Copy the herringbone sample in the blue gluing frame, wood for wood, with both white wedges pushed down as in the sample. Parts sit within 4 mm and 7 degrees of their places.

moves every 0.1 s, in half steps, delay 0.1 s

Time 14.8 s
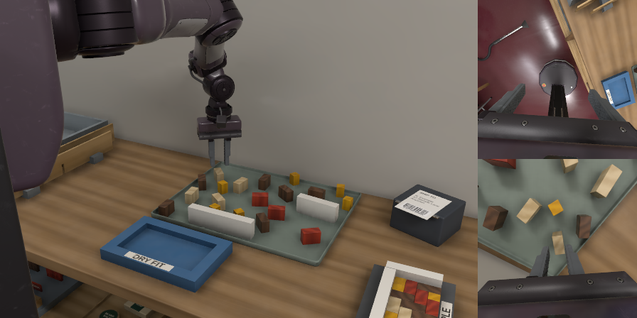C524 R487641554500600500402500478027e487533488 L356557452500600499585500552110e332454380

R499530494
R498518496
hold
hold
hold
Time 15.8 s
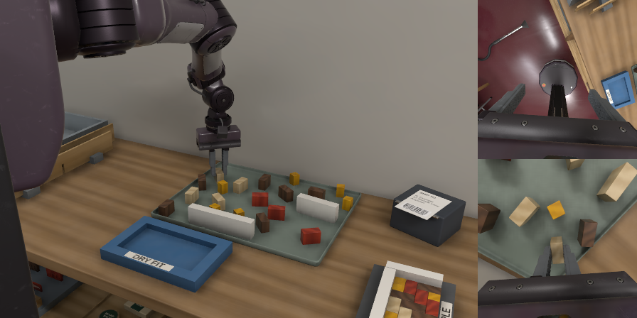C524 R486647554500600500403500475020e484537489 L356556452500600500585500552110e332454380

R498470496
R498446493500500500495
R491428478500494500500
R480428454500488500500
R463454421500478500500
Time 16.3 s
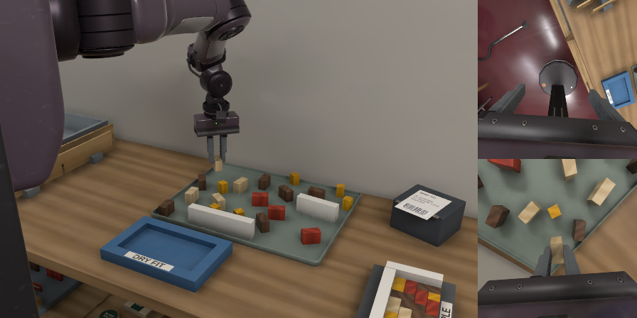C524 R485635551500600500404500472019e491530486 L356557452500600499585500552110e332454380

R449482395500468500500
R442496385499462502500
R440498385499462502500
R441500384498464499500
R442500382497464500500
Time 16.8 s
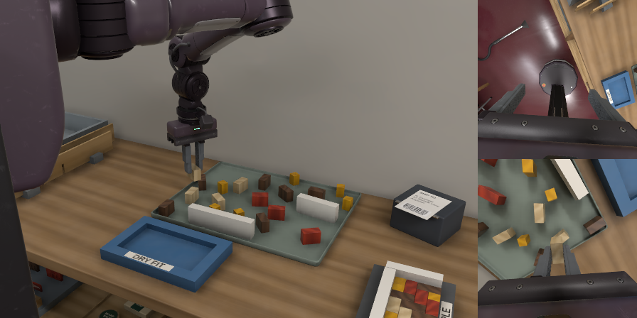C524 R471630522500600501418501443019e509526471 L356556452500600499585500552110e332454380

R442498385499462502500
R444498383499462502500
R444500383500464500500
R442500385500464500500
R445506392499472502500
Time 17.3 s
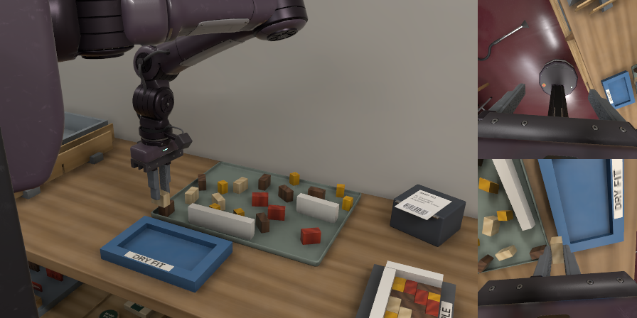C524 R455631490500600501443501418019e515526464 L356556452500600500585500552110e333454381

R450512398499480502500
R459516415
R469516438
R484510468
R497502488
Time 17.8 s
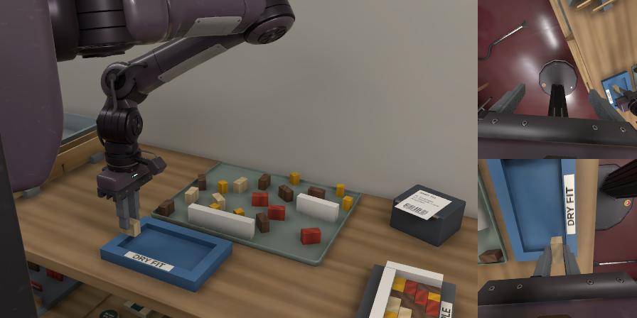C524 R444634468500600500454500411019e510528470 L356556452500600500585500552110e333454381

R500498497500500500500
hold
R498500499
R497508498e489498511
R494520498
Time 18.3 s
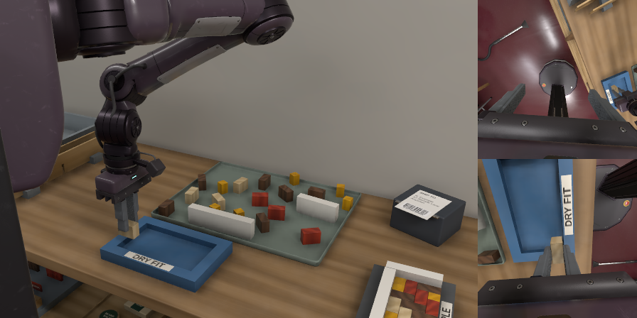C524 R444635467500600500454500411019e509529471 L356556452500600500585500552110e333454381

R496534499
R497542498
R494532495
R490518493
R489508494
